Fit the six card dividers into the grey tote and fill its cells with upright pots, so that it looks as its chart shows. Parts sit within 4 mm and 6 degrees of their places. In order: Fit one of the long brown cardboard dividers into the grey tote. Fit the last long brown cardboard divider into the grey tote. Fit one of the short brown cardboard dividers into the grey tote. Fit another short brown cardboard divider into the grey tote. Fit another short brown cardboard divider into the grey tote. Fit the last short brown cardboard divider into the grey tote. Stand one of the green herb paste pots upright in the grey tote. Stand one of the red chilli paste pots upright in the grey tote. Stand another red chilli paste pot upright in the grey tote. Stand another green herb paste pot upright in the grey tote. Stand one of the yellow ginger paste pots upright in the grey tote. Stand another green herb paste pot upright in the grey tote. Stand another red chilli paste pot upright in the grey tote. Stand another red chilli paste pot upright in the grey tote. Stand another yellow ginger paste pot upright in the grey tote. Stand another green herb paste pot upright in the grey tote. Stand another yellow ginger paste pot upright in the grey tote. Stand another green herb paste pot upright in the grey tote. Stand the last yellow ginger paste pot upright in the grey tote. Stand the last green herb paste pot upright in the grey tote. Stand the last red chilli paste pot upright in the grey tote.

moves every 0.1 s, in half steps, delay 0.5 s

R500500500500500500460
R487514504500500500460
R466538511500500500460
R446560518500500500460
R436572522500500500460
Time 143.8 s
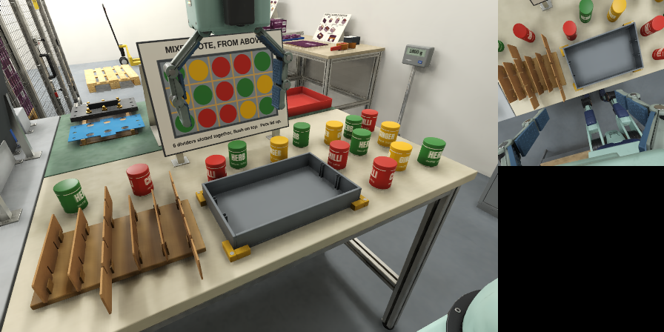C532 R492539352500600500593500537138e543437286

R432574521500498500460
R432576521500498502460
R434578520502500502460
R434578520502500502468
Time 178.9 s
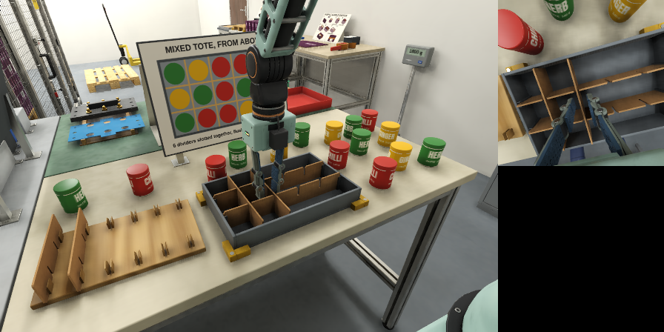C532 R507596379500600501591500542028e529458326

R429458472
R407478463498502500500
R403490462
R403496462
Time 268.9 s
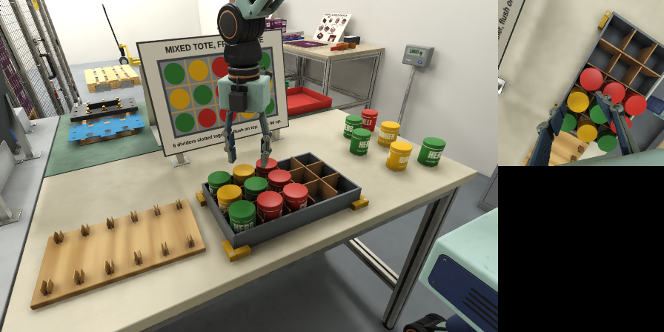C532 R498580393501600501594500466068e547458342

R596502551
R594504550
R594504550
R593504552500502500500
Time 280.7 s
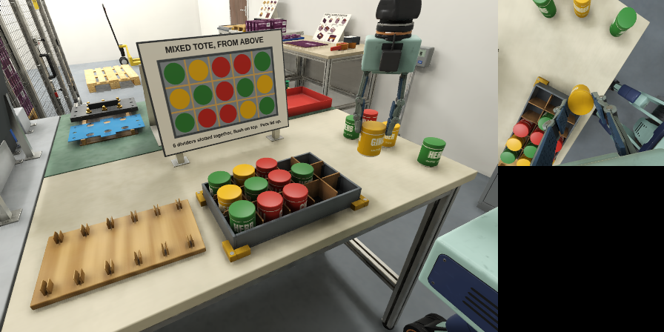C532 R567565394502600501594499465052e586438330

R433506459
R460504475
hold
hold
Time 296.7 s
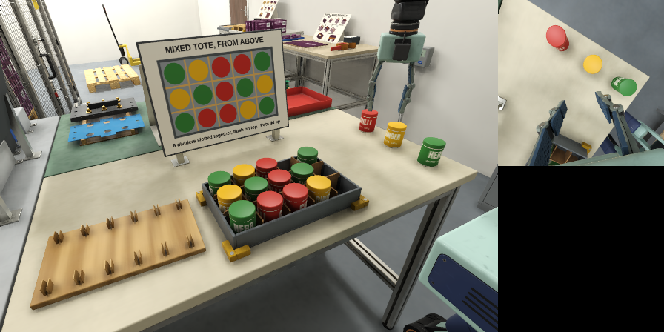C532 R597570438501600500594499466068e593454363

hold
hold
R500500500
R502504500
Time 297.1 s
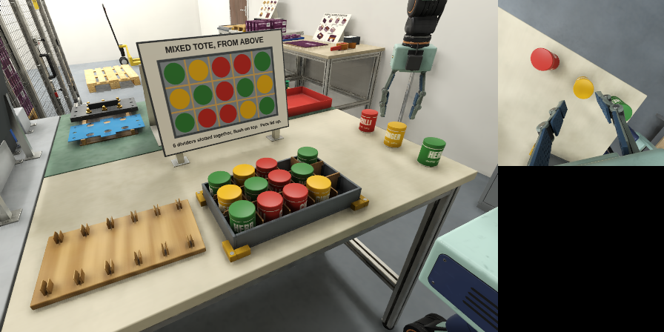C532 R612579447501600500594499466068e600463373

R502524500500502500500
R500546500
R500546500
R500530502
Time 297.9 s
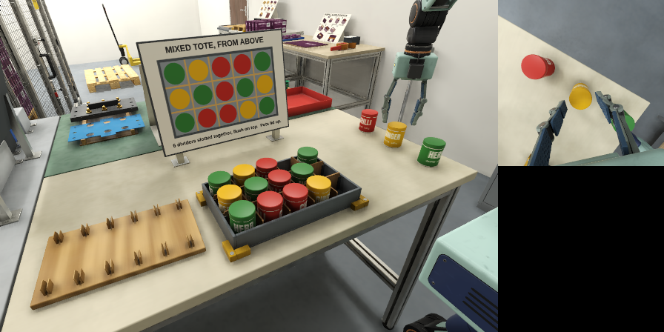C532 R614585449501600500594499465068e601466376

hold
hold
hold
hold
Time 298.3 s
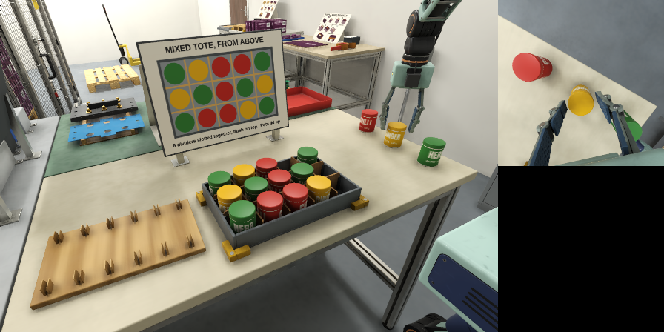C532 R614590449501600500594499465068e601468378

hold
R500494500500500500492
R500468500
R500436500
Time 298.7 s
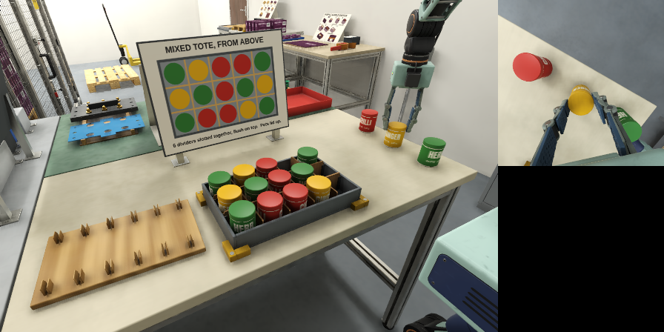C532 R614589449501600500594499465053e601468378

R498410498
R495402495
R470418477
R442450457
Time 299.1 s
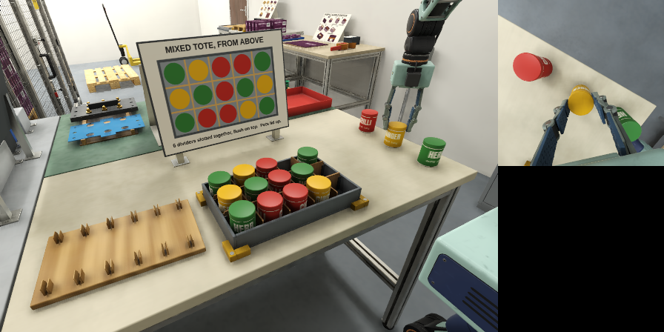C532 R614589449501600500594499465052e601468378

R420472442
R415486437
R415494437
R413498437
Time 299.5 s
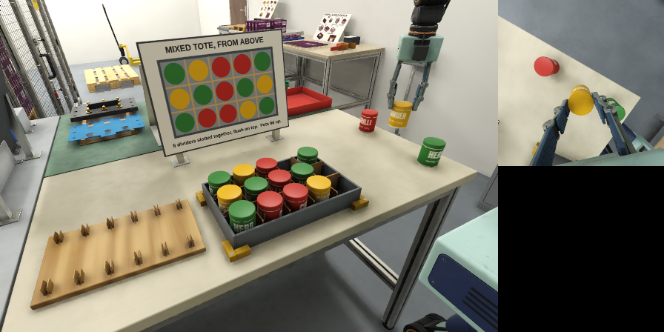C532 R613570448501600501594499465052e600461371

R412500434
R412502434
R415504437
R417504439
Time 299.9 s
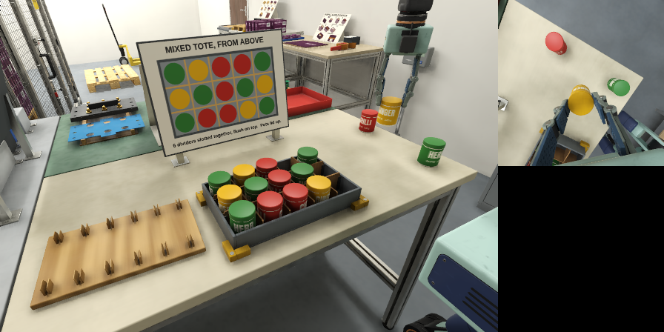C532 R596564436501600501594499465052e593451360

R413506437
R415506437
R416506435
R417506437
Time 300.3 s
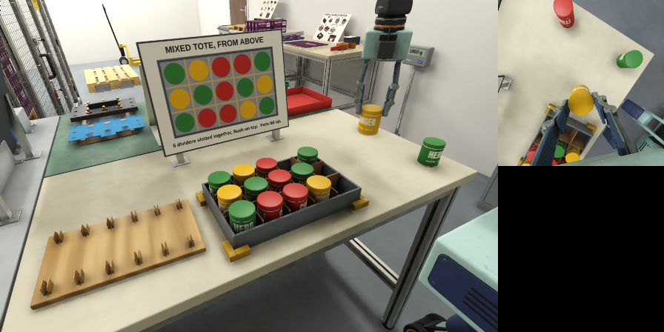C532 R577565422501600501594499465052e587446350

R422506443
R436506454
R463504472
hold
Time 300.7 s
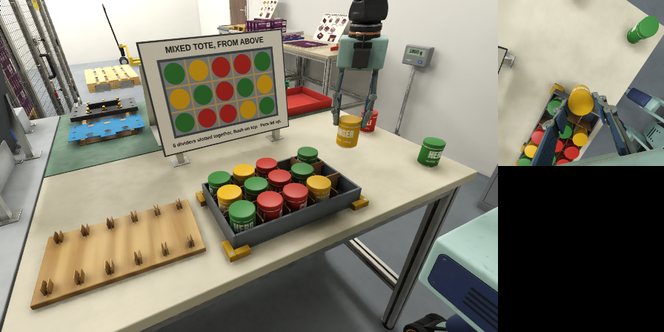C532 R558566408501600501594499465052e582443342

hold
R502498502
hold
hold
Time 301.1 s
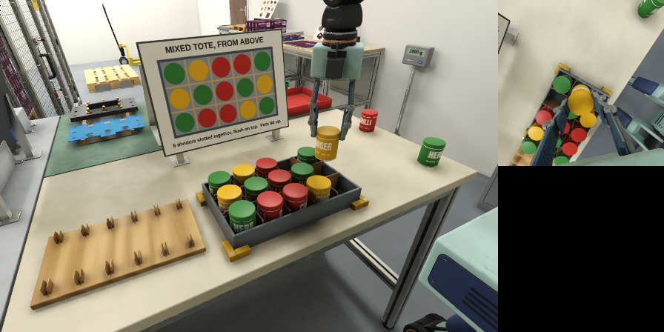C532 R543568397501600501594499465052e578442338

R502524498500498500500
R502550498
R502558498
R500550500
R500538500
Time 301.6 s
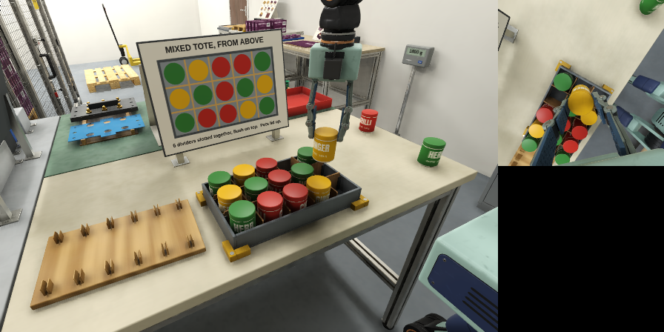C532 R542568397501600500594500465052e578442338

R500530500
R500524500
R500522500500500502500
R500524498
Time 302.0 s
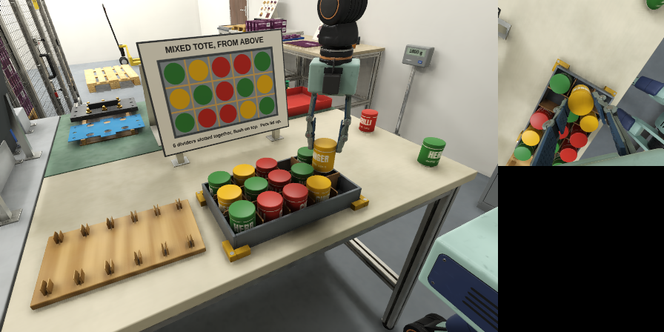C532 R542576396501600500594499465052e575445342

R500522500500500500516
R500514500
hold
hold
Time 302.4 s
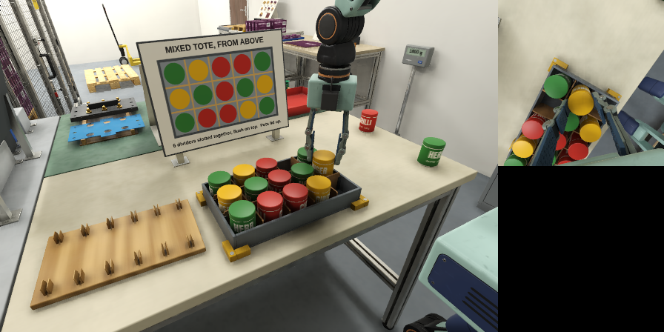C532 R542584396501600500594500465052e572447347

hold
hold
R500472500
R506448501
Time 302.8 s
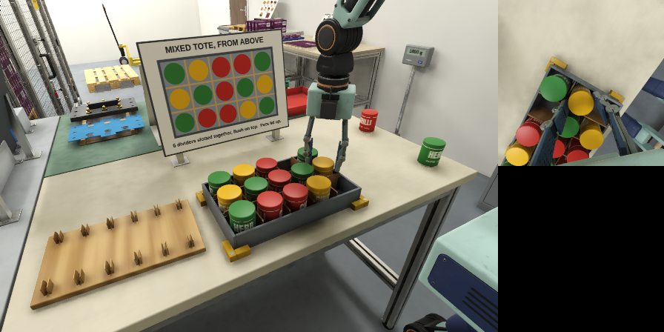C532 R542588396500600500594500466063e571449350

R537446510
R572462519
R593478526
R599490527
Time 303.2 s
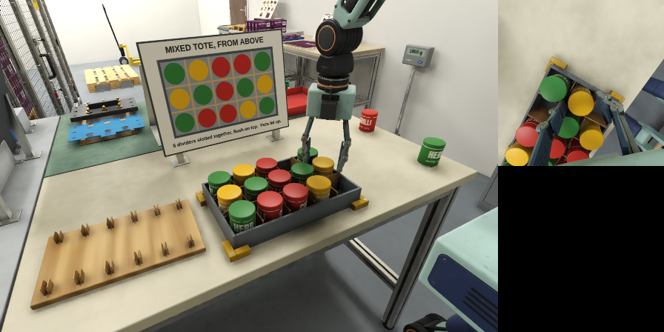C532 R543588396500600500594500466068e571449350

R600496529
R600498529
R602502530
R602504530e539504517
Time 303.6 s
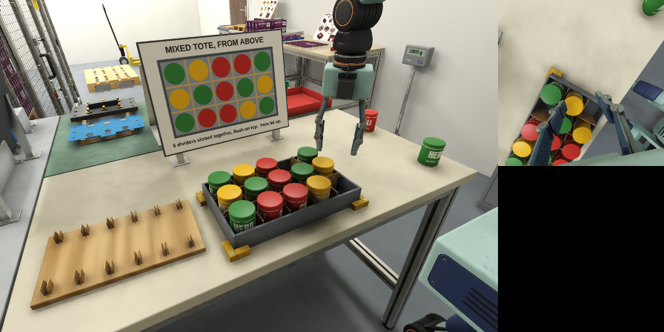C532 R553578399500600500594500466068e578445344

R600504529
R600504529
R601506527
R599506527
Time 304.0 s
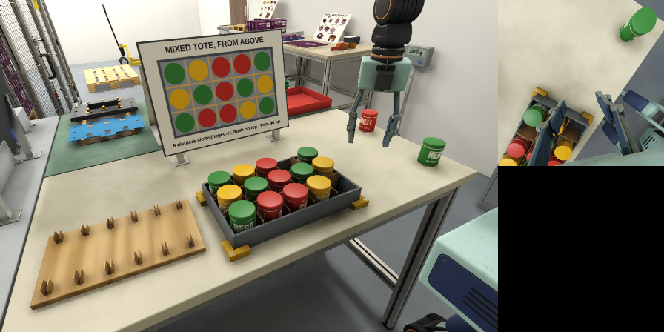C532 R575577405500600500594500466068e586443344

R598506529502500500500
R598506529
R593506526
R575506522
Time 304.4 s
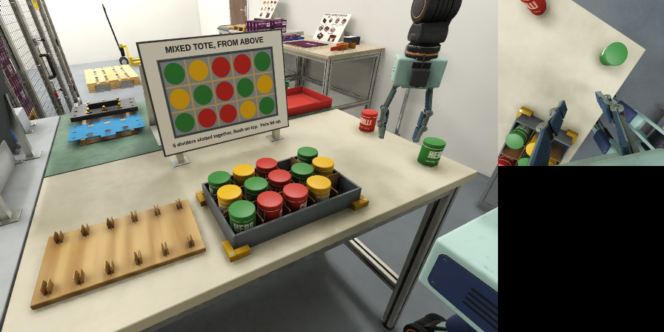C532 R597578411500600500594500466068e594445349

R544504513
hold
hold
hold
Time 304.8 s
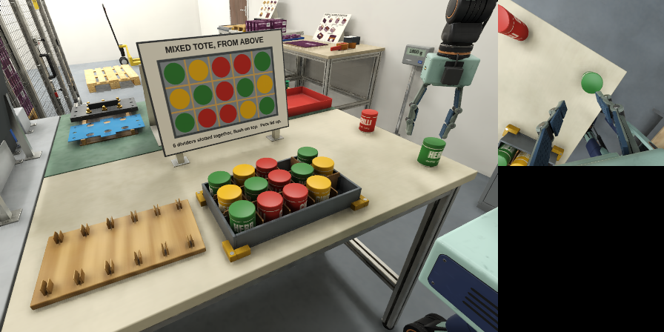C532 R619579417499600500594501466068e602448354

R500526500500502498500
R500550500
R498550500500502498500
R500532500
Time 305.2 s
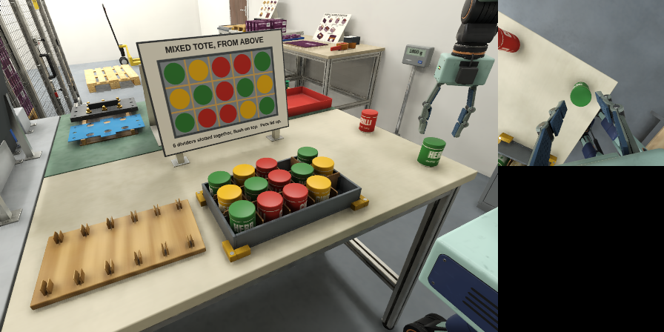C532 R626580419500600500594500466068e606451357

R500514500
hold
hold
R500498500500500500477
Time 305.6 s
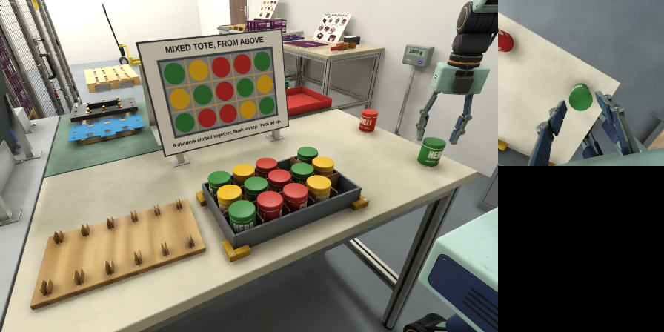C532 R626587419501600500594499465068e607452360

hold
hold
hold
hold
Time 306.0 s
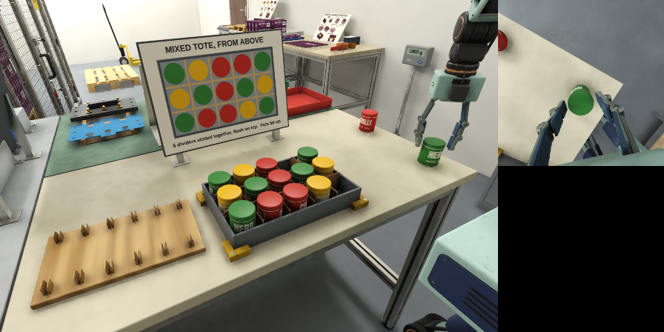C532 R626590419501600501593499464069e607454362

hold
R500496500
R500468500500500500490
R500436500
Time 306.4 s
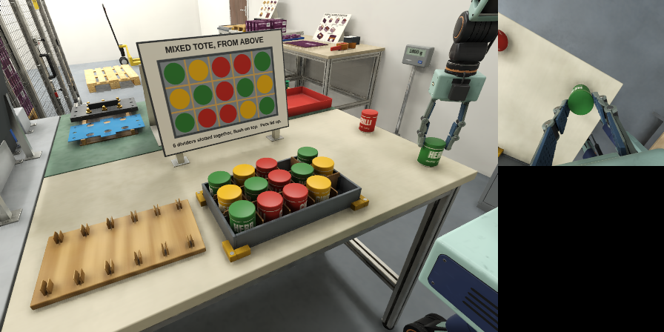C532 R626589419501600501593499464053e607454362

R498410500
R493402496
R467420483
R437448468
R417474460
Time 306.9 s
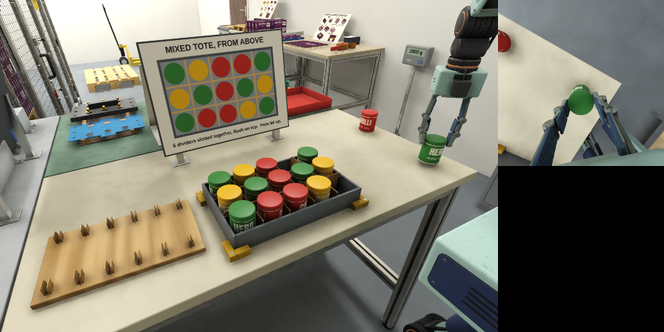C532 R626585419501600501593499464053e606453361

R409488456
R408496454
R408500454
R408502454
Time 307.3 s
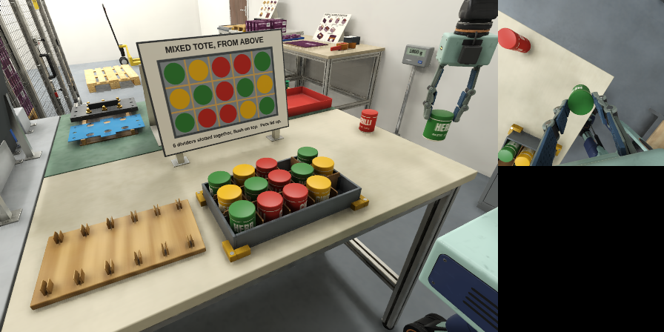C532 R621567417501600501593499464053e603445349

R406502453500498500500
R408504454
R408506454
R407506456
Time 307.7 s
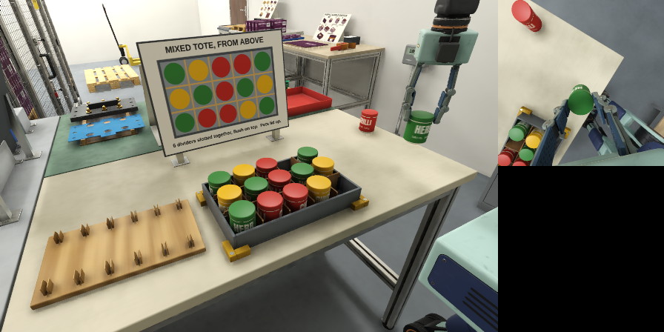C532 R602565408502600501593499464053e596441338

R407506456
R410506454
R409508456
R418508460
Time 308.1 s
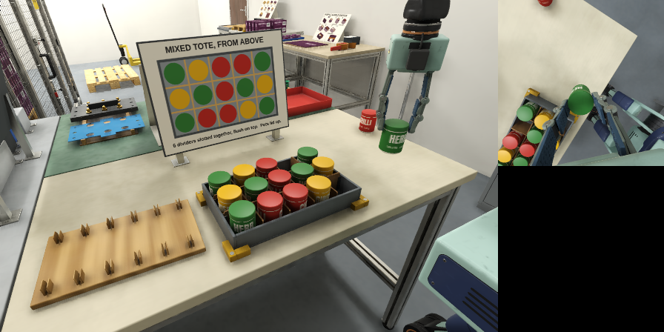C532 R581566398502600501594499465053e592438331

R429506467
R459502481
hold
hold
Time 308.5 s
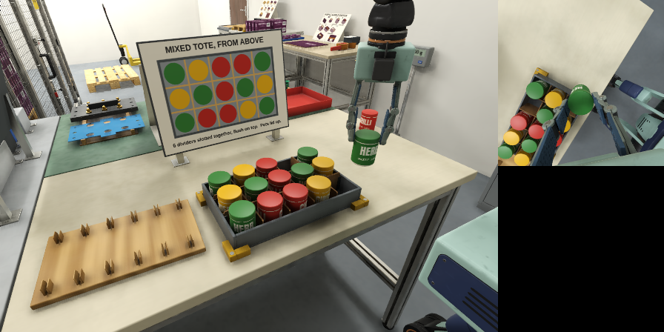C532 R561567388502600501594499465053e588438328

hold
hold
hold
R502524498
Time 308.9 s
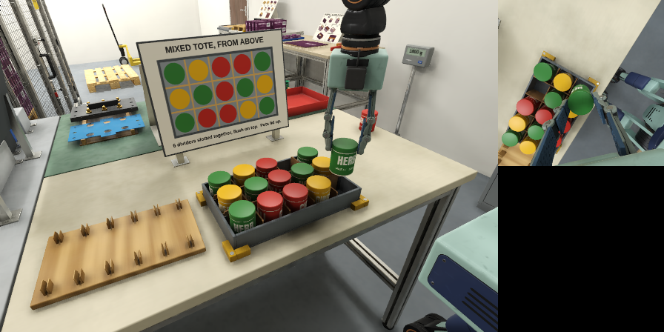C532 R548568382502600501594499465053e584438328

R503548495498500502500
R503556495
R500548498
R500536500
R500530500
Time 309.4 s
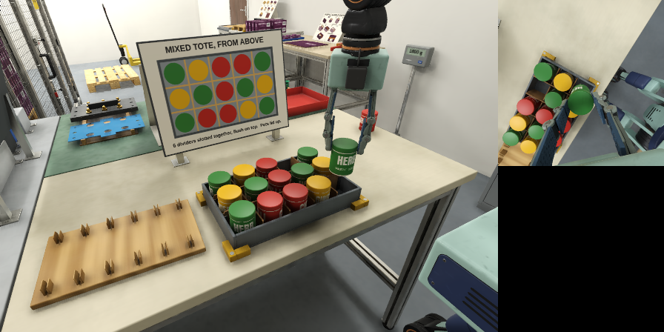C532 R549568382501600501594499465053e585438328

R500526500
R500524500
R500522500
R500520500500500500515
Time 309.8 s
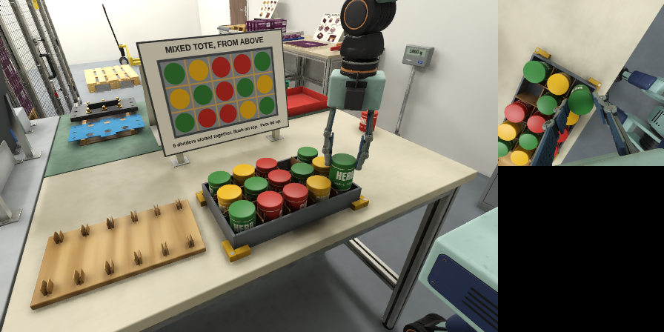C532 R549579382501600500594499465053e581441336

R500514500
R500504500
hold
hold
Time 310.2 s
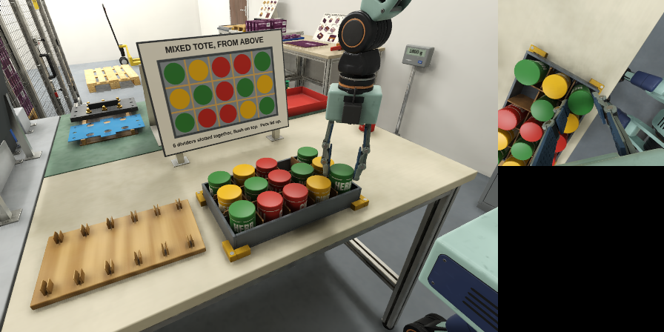C532 R549586382501600500594499465053e578443341

hold
R500474500
R503450505
R520448533
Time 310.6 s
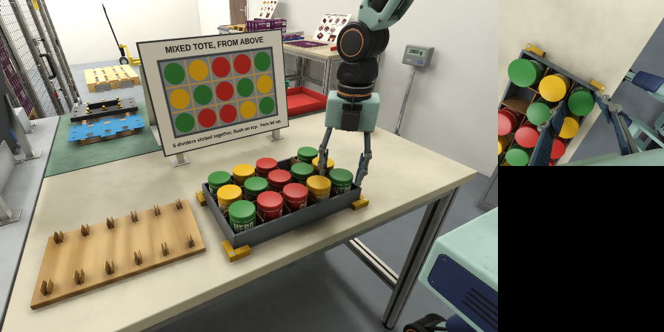C532 R549589382501600500594499465068e577444343

R537462565
R549478588500500502500
R552490593e523514546
R550498590
